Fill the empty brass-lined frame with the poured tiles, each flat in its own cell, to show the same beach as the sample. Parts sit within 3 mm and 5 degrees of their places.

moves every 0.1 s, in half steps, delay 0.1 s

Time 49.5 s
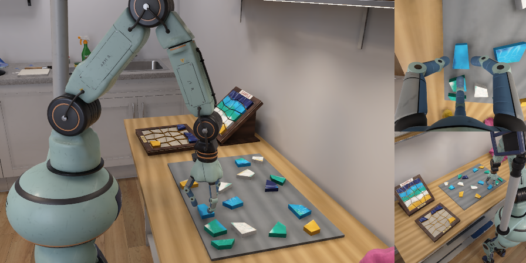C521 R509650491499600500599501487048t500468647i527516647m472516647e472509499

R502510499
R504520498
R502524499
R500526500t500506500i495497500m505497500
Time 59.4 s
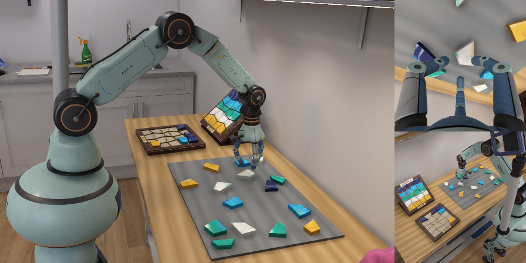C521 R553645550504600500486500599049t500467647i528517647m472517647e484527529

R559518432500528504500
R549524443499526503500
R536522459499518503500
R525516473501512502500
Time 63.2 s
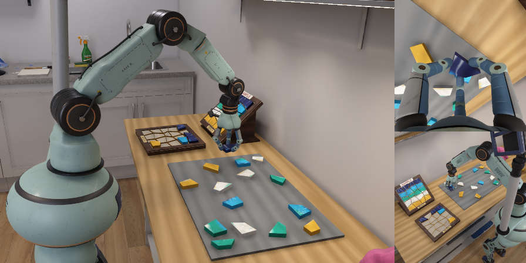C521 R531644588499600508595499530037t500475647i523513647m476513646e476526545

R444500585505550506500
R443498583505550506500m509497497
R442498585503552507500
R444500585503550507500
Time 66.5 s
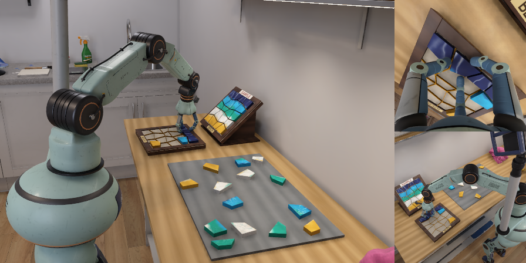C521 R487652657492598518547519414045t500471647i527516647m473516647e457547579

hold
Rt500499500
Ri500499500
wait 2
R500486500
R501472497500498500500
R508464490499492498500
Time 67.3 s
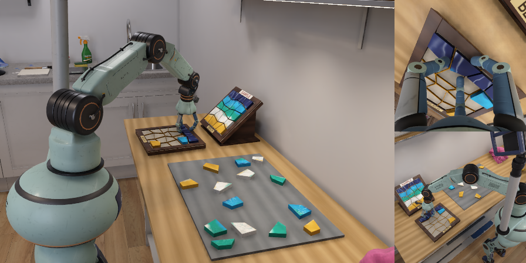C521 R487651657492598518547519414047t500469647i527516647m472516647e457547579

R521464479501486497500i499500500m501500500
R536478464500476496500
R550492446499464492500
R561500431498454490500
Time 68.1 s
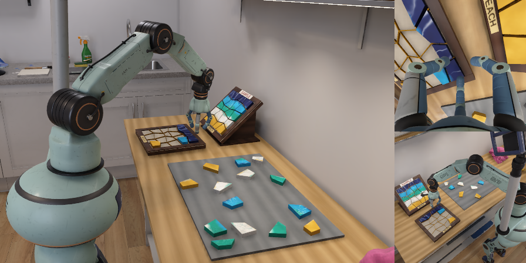C521 R505644636494599514583513446046t500469647i527516647m473516647e465536567

R564500414496446491500
R566500418497446493500
R569500420495448494500
R574502425495448494500
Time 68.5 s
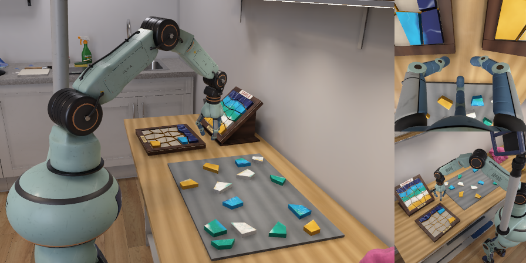C521 R518644616495599510598506483046t500469647i527516647m473516647e471533558

R578502430495448494500
R584500438495448494500
R591500444495446494500
R594506451495446494500
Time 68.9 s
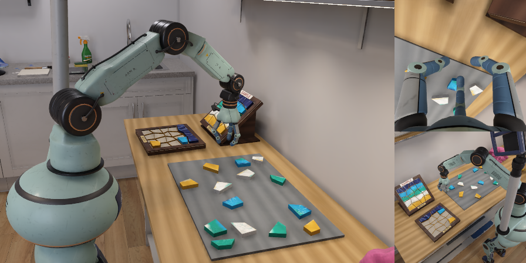C521 R535644600497600505597502523046t500469647i527516647m473516647e479535552

R595512457495448494500
R587520465496452495500
R574524473497460497500
R553522482497472497500
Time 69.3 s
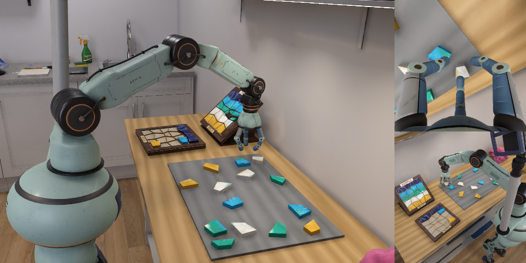C521 R555647590499600501581500558046t500469647i527516647m473516647e488548548

R534516489497482497500
R519510494499490498500
R508504499
R503502501500498500500
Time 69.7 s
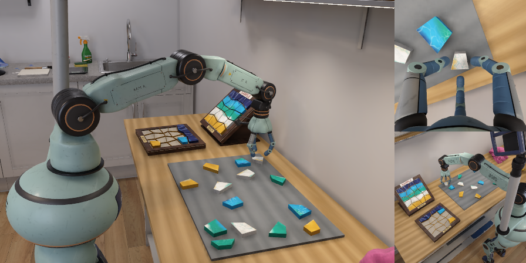C521 R564650587500600499571501570046t500469647i527516647m473516647e493558548

hold
R500500500
hold
hold
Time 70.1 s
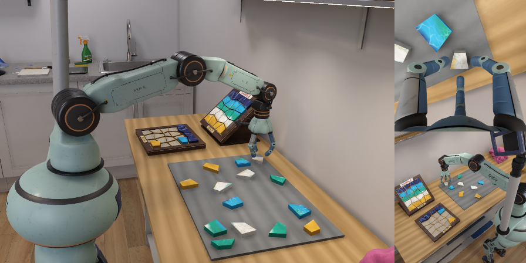C521 R564651587500600499570501571046t500469647i527516647m473516647e493559548

hold
R499510498499502498500
R501520497501502497500
R501526497
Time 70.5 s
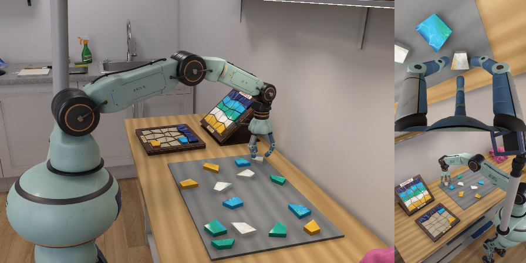C521 R564652587501600499571500571046t500469647i527516647m473516647e493558548

R499526498t500505500i495497500m504497500
R500518500
R501510502t500505500i495497500m504497500
Rt500505500i496497500m504497500
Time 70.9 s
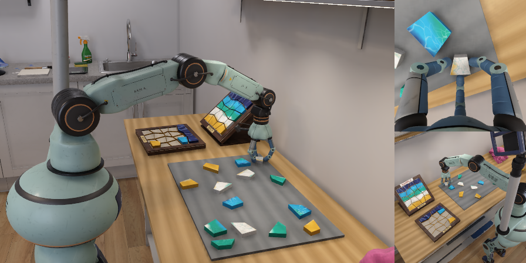C521 R564657587501600500571499570038t500473647i523514647m476514647e493560548

R500502500t500501500i498499500m501499500
Rt500504499i495497498m505497498
Rt500506497i492495496m508496496
R500498500
R500486500t500507497i491494496m508496497
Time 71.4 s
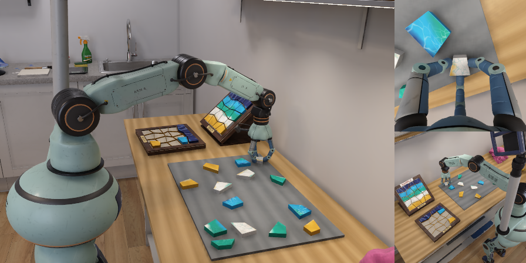C521 R564657587501600500571500570033t500475646i521512647m479512646e493561548

R498472501t500507498
R486466504498504501500
R473464508499508503500
R454466514498514505500
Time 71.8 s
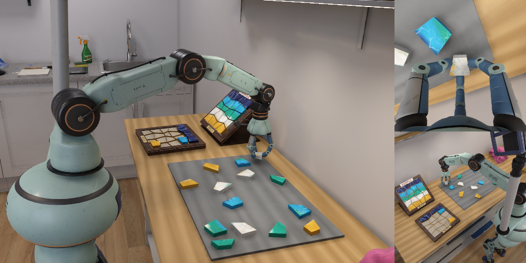C521 R562651587500600499572500569033t500475646i521512646m479512646e492557548

R437470520496520506500
R418474526496524506500
R409482528495526509500
R406490529495528509500
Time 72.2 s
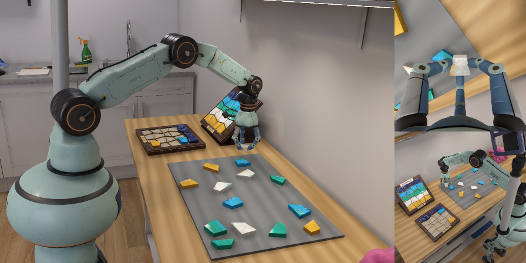C521 R547645592496600497582504557033t500475646i521512646m479512646e486545550

R404498530495530509500
R406500529493528510500
R406500529493528510500
R406500529493528510500
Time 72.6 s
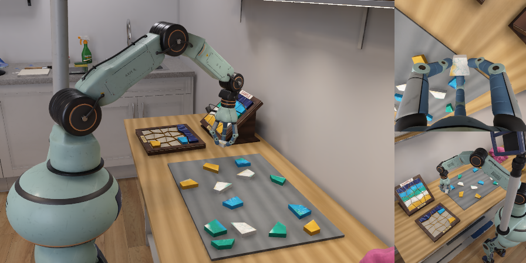C521 R526644599489599495592512537033t500475646i521512646m479512646e478536554

R406500529493528508500
R406500529493528508500
R406500529493528508500
R408498529493526508500
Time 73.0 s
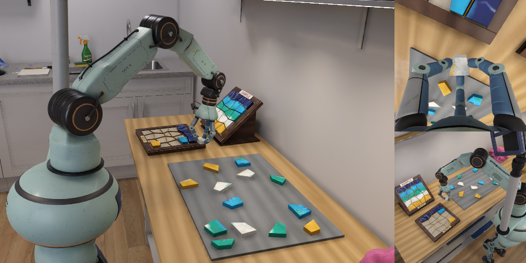C521 R505644606483598492597518516033t500475646i521512646m479512646e470531558

R404500530491526509500
R404500530491528509500
R406500529490528507500
R418500526492524506500
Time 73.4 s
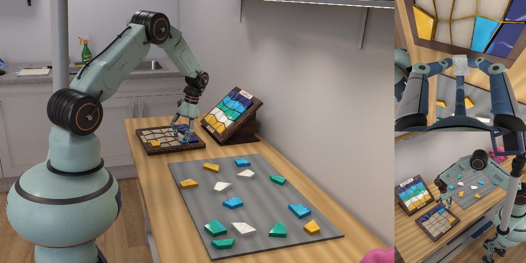C521 R484644613476597490597523494033t500475646i521512646m479512646e462528563

R431502522494520505500
R450508516495514504500
R467514509497510503500i492494497m507495498
R482512504
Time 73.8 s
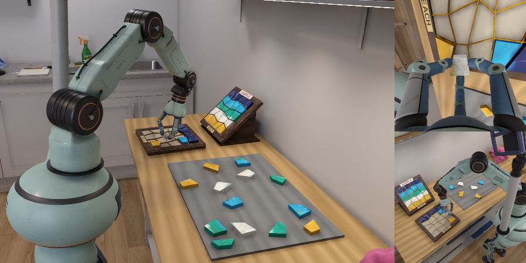C521 R470645617472595489595525480033t500475646i521512646m479512646e456528567

R493504503498502501500
hold
hold
hold
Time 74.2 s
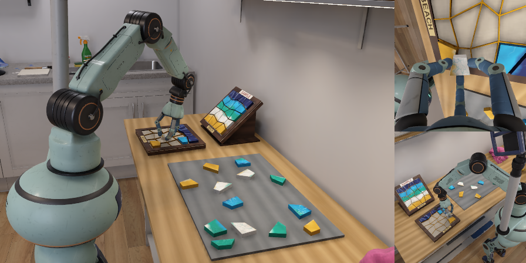C521 R469646618471595488594526478033t500475646i521512647m479512647e456529568

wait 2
R501506502501502502500
R502514504500504504500
R503520501
R502522499
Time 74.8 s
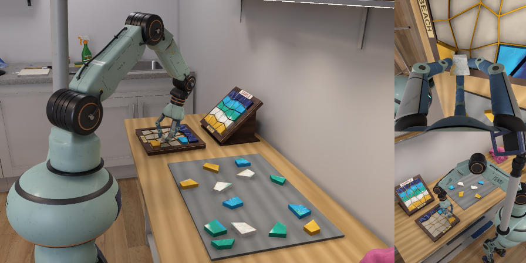C521 R469648618469594488593527476033t500475646i521512647m479512647e457530568

R500518500
R501514502t500506498i494495497m505497498
R501508502t500502499i498498499m502499499
Rt500499500i501501500m499501500
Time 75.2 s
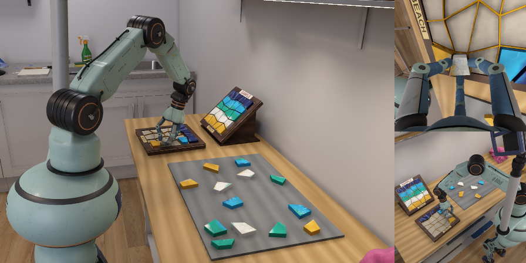C521 R469652618469594488593528476033t500475646i521512647m479512647e458533570

Rt500497500i503502500m497501500
Rt500496500i504502500m496502500
hold
Ri503501500
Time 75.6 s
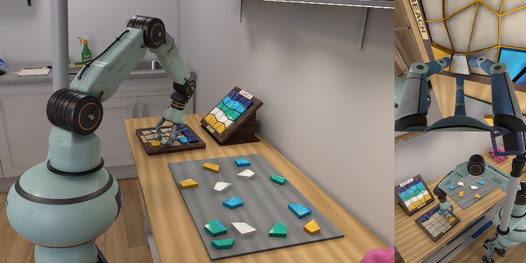C521 R469652618469594488593527476041t500471647i524514647m475514647e458533570

Rm499501500
hold
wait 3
R500486500
R502472499
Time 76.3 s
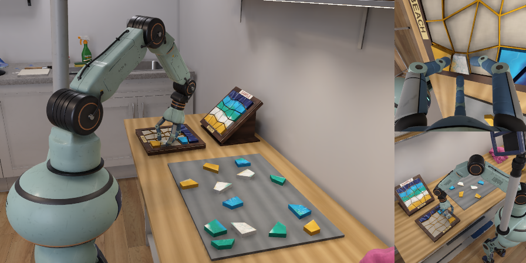C521 R469652618469594488593527476044t500470647i526515647m474515647e458533570

R510464493
R523466487501498497500t500494500i505503500m495503500
R543478478502498495500
R559492471504498494500
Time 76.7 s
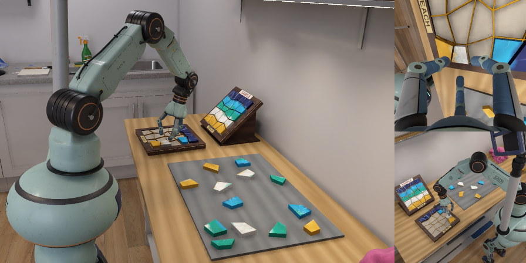C521 R473644616471595489594526477049t500467647i528516647m472516647e457528567

R574500464505498491500
R581500461505496491500
R585500459505496491500
R587500459504498489500
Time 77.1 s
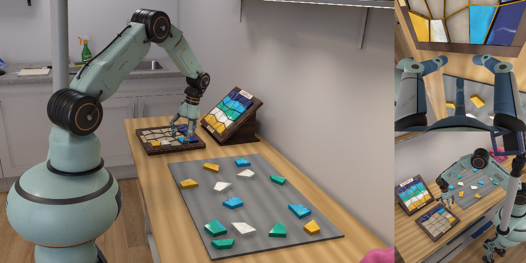C521 R489644608476597492596522480055t500464647i531518647m469518647e463527561

R586500457504498489500
R586500457504496489500
R587500459504496489500
R587500459504496489500
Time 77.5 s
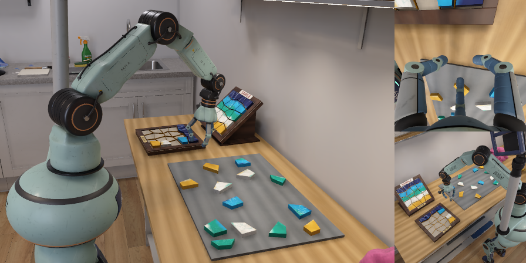C521 R509644599484599495597515483056t500464647i531518647m469518647e469527555

R585500459504496489500
R585500459504498489500
R587506459503498488500
R585512459503496488500
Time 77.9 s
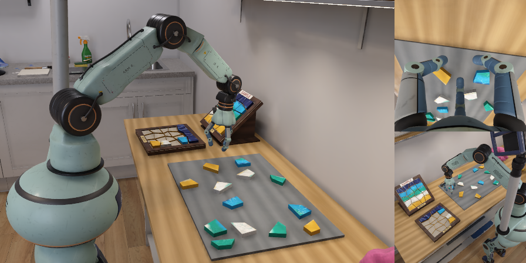C521 R528644589491600498599509485056t500464647i531518647m469518647e476530549

R574518464504496489500
R561522470503498492500
R545522478502498495500
R531518486
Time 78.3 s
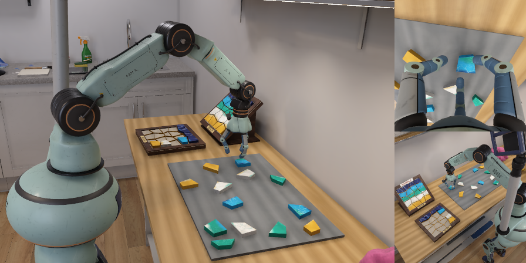C521 R543649582497600500599503487056t500464647i531518647m469518647e483535545

R516510493501500497500
R507504497
hold
hold
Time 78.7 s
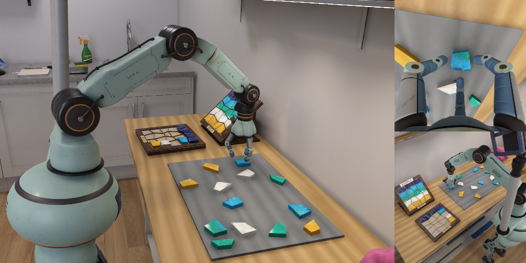C521 R546650580498600501599502488056t500464647i531518647m469518647e485538544

hold
R500510500498500496500
R500520500
R500526500499500498500
R501526502499500498500t500505500i495497500m505497500
